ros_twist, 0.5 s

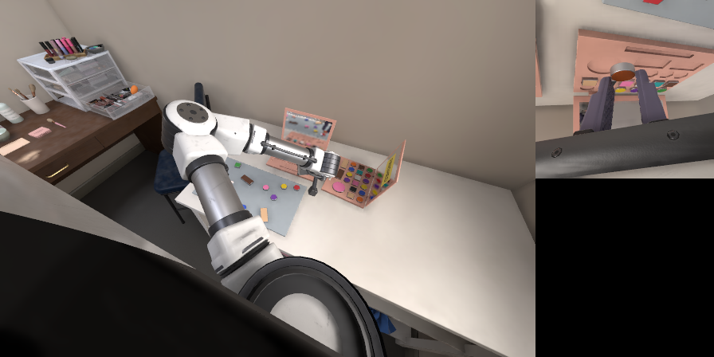R 745 95 74, 54 30 -79, -50 87 -1, 25. Base. Camera 238 32 622, 56 27 -78, 43 -90 0

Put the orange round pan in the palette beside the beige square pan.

twist: {linear: {x: 0.238, y: -0.028, z: -0.033}, angular: {x: 0.02, y: -0.01, z: -0.79}}
gripper: {position: 0.020}
cmd_vel: {linear: {x: 0.000, y: 0.000}, angular: {z: 0.000}}
